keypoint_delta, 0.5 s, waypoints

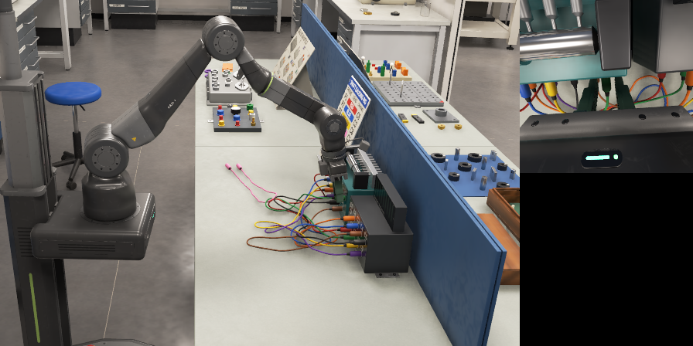R 255 840 1713, 18 98 1, 9 0 -100, 24. Base. Camera 1786, 1 41 91, 100 -3 0

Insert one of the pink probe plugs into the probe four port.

R476472520493499504504499505 B500500500
